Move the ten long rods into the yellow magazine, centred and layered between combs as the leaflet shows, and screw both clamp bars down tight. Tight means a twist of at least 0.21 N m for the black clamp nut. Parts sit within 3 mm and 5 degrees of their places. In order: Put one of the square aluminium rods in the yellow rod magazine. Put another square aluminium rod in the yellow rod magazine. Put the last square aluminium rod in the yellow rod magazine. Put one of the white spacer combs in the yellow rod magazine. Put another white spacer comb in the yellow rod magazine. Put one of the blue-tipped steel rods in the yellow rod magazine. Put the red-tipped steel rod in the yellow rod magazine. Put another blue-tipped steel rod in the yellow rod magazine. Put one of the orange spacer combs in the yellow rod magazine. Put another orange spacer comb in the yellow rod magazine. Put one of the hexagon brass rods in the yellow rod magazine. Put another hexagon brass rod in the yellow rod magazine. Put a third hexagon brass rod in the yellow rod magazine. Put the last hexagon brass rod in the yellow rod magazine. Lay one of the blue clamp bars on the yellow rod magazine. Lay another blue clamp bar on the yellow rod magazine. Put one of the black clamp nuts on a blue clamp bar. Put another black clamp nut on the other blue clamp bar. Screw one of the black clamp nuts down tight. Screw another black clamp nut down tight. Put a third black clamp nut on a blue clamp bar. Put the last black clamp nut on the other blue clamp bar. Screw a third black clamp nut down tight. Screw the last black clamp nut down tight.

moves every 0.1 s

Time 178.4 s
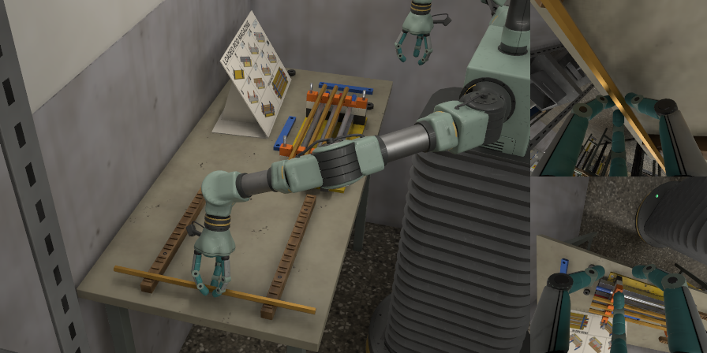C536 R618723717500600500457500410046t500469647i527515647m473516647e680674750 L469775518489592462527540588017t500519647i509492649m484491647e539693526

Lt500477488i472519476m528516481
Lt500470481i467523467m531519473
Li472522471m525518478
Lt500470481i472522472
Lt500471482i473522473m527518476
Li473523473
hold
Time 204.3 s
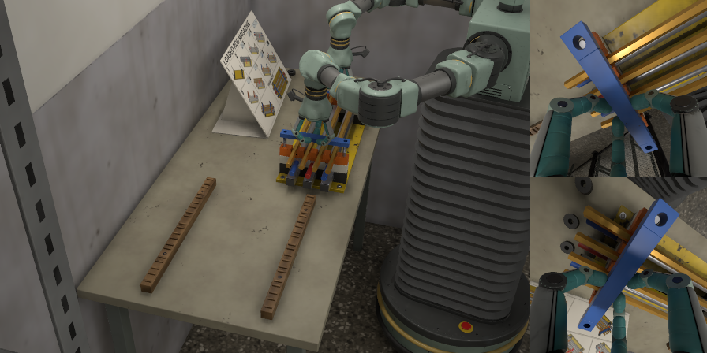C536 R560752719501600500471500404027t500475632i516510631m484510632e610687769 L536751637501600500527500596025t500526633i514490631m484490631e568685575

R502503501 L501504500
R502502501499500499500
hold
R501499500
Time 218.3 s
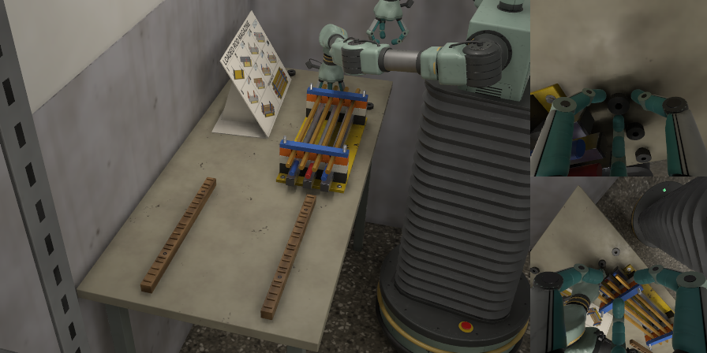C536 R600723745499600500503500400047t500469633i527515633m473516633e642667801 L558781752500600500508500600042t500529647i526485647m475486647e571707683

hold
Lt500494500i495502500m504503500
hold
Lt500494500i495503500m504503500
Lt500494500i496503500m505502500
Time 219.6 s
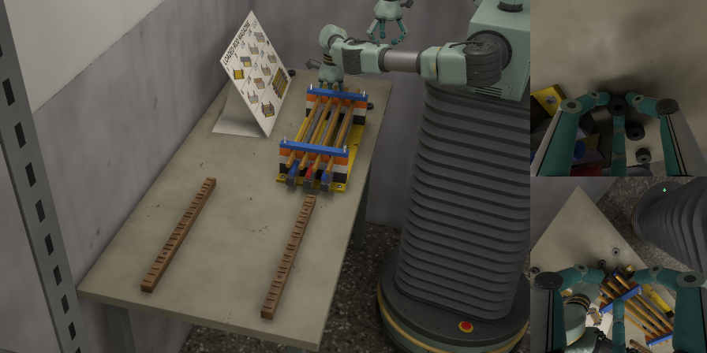C536 R600723745499600500503500400047t500469633i527515633m473516633e642667801 L558781752500600500508500600026t500520647i519488646m482490646e571708683

hold
hold
Rt500499501i501501501m499501501
Rt500491508i509505508m492505508
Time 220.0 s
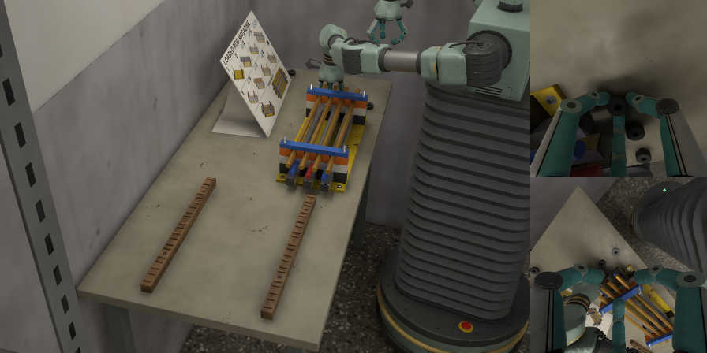C536 R600723745499600500503500400047t500468633i527516633m473516633e642667801 L558781752500600500508500600026t500520647i519489646m482490646e571708683

Rt500477514i524514515m476514515
Rt500459513i536521513m464521513
Rt500464506i533519505m467519505
Rt500476499i521512499m479512499
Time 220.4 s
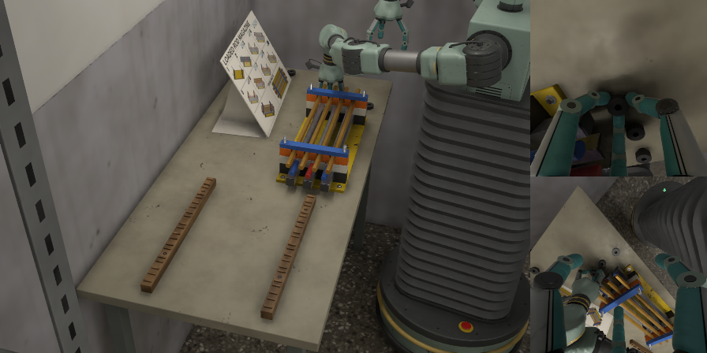C536 R600723745499600500503500400127t500429649i562536648m438536648e642667801 L558781752500600500508500600026t500520647i519489646m482490646e571708683

Rt500489498i509505498m491505498
hold
hold
L501486498
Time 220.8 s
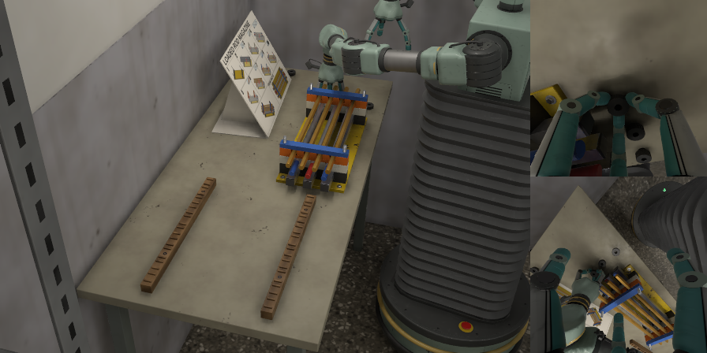C536 R600723745499600500503500400142t500418647i571541647m429541647e642667801 L558781752500600500508500600026t500520647i519489646m482490646e571708683

L501472498
L501453499499499501500
L501441497
L501431491500498500500
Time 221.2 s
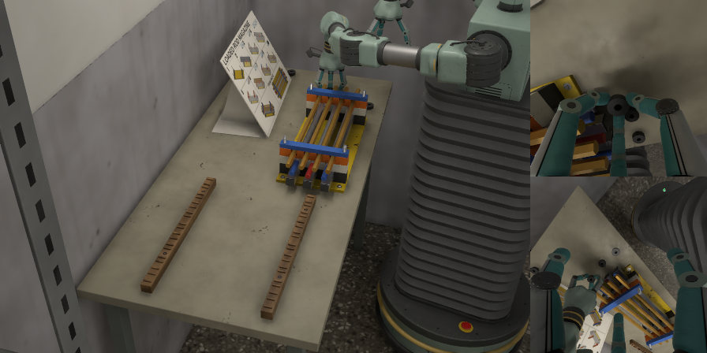C536 R600723745499600500503500400142t500418647i571541647m429541647e642667801 L558767752499600499508501600026t500520647i519489646m482490646e568698682

L502430481500496499500i487510493m513506494e484459480
L503439463500492499500e477468464
R500499498501499500500t500504500i496498500m504498500 L504453446500489500500
R499501498501497500500t500512500i489494500m510494500 L504467433500486500500
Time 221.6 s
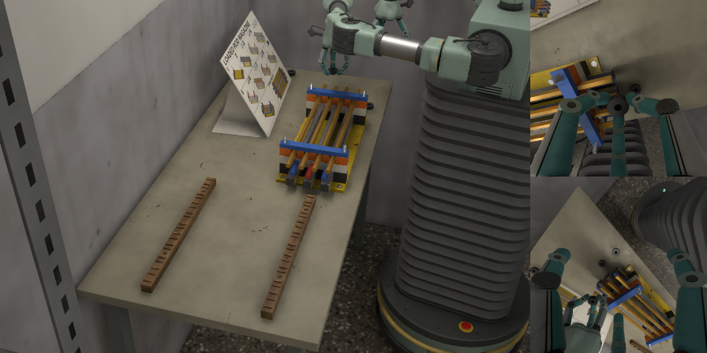C536 R600723745499600500504500400142t500420647i570540647m430540647e642666801 L559745741499600500499500600026t500520647i519489646m482490646e560685670

R497505498500493500500i490494500m510494500 L505479427500485500500
R495508500500489500500t500509500i491495500m509495500 L505484424499484499500
R493510501500485500500t500506500i490494500m510495500 L505484424499483499500
R492513501501482500500t500505500i490494500m510494500 L505485424499483499500
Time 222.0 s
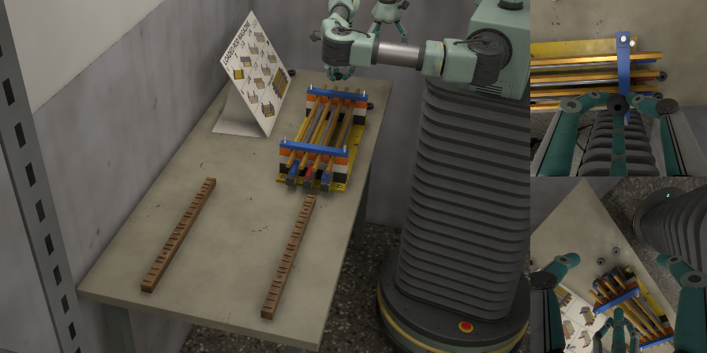C536 R598726745499600500516500401116t500433647i557533647m443533647e641667800 L560738714499600500479500598026t500520647i519489646m482490646e552682644

R490515501500479500500t500505500i491494500m509494500 L505485425499483499500
R489517502500477500500t500507500i490494500m509494500 L505485425499484499500
R489518502500475500500t500508500i490494500m510494500 L506485425499484499500
R489519502501475500500t500508500i490495500m510495500 L506485425500484499500
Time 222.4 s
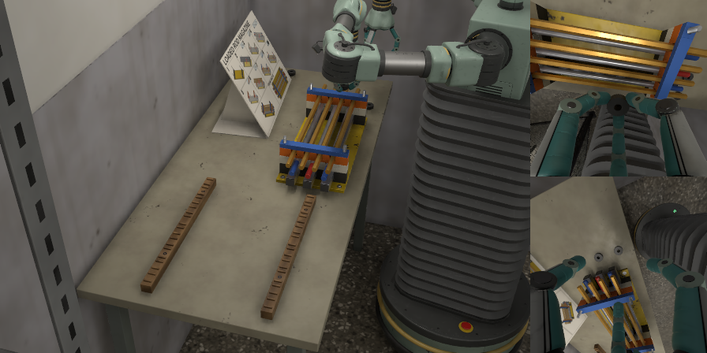C536 R593732746500600500543500410092t500441647i544525647m455526647e639670800 L562733686500600500460500592026t500520647i519489646m482490646e551680617

R488518501500475500500t500508500i490494500m510494500 L506485424500483499500e519500427
R488519502500475500500t500508500i489494500m510494500 L505485425499483499500e524501427
R489519502500475500500t500508500i489494500m511494500 L506485426499484499500
R489517503500475501500t500510500i490495500m511494500 L505484432499485500500
